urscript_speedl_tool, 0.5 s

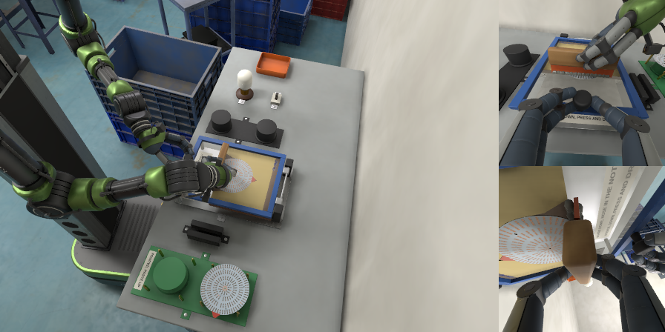R -70 834 540, 2 70 72, -96 -19 21, 15, tips 0 -16 144, 12 17 145, -12 17 146. L -174 841 571, 84 49 -22, -25 0 -97, 17, tips 0 20 145, 12 -16 146, -12 -12 146. Base. Camera 1761, 2 84 54, 100 -3 0

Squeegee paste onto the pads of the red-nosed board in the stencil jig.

speedl(in_tool([-0.009, -0.099, -0.017, 0.00, 0.00, 0.00]), a=5) # right
rq_move(254) # right
set_thumb([0.000, 0.000, 0.000]) # right
set_index([0.000, 0.000, 0.000]) # right
set_middle([0.000, 0.000, 0.000]) # right
speedl(in_tool([0.000, 0.000, 0.000, 0.00, 0.00, 0.00]), a=5) # left
rq_move(251) # left
set_thumb([0.000, 0.000, 0.000]) # left
set_index([0.000, 0.000, 0.000]) # left
set_middle([0.000, 0.000, 0.000]) # left
set_base([0.000, 0.000, 0.000])
